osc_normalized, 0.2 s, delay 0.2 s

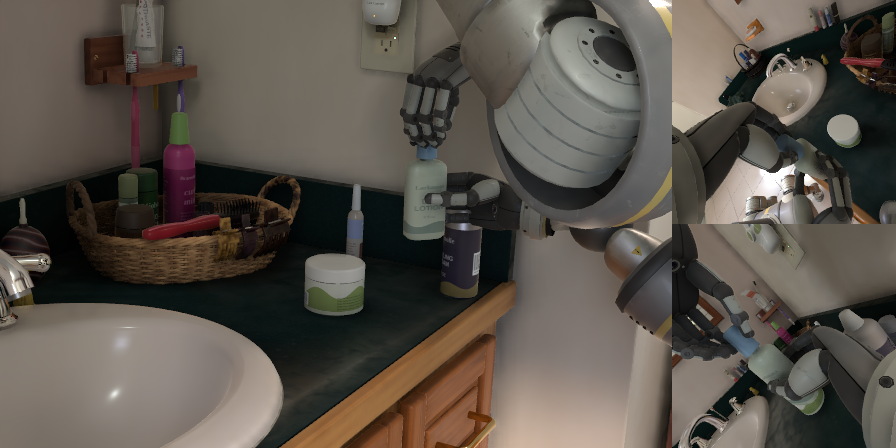R 528 44 1015, 24 97 -2, 97 -24 6, 23, tips 12 19 105, 17 55 106, 3 55 105, -11 55 102, -23 53 92. L 526 49 1084, 5 3 -100, 5 -100 -2, 14, tips 13 -26 104, 18 -54 106, 3 -51 105, -11 -47 102, -23 -49 92. Camera -510 802 1318, 82 -50 -26, -51 -86 4

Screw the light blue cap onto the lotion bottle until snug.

[0.000, 0.000, 0.000, 0.000, -0.004, 0.021, 0.80, 0.010, 0.000, 0.000, 0.000, 0.000, 0.000, 0.000, 0.000, 0.000, 0.000, 0.000, 0.000, 0.000, 0.000, 0.000, -0.002, 0.001, 0.000, 0.000, -0.011, -0.551, 1.00, 0.002, 0.006, 0.003, 0.000, 0.000, 0.000, 0.000, 0.000, 0.000, 0.000, 0.000, 0.000, 0.000, 0.000, 0.000]
